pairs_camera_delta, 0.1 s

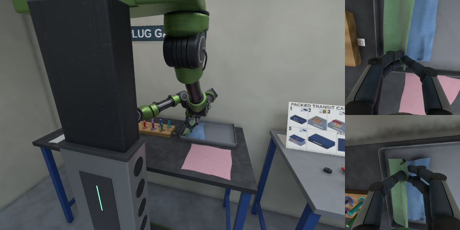R 191 15 1301, -9 80 59, 96 23 -17, 0, tips 0 -3 144, 12 18 146, -12 10 146. L 134 84 1128, 3 85 52, 96 12 -25, 0, tips 0 6 145, 12 -6 147, -12 -8 146. Base. Camera 577, 1 -93 -38

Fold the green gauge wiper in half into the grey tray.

R: position x=+15 y=+16 z=+1 rotation rx=-0.2 ry=+0.1 rz=-0.4 grip=-1 thumb thumb_x=+0 thumb_y=+5 thumb_z=-2 index index_x=+0 index_y=+0 index_z=+0 middle middle_x=+0 middle_y=-6 middle_z=-2 | L: position x=+15 y=+15 z=+2 rotation rx=+0.0 ry=+0.1 rz=-0.2 grip=+1 thumb thumb_x=+0 thumb_y=-6 thumb_z=-2 index index_x=+0 index_y=+5 index_z=-2 middle middle_x=+0 middle_y=+4 middle_z=-2 | base forward=+0 left=+0 turn_left=+0.0
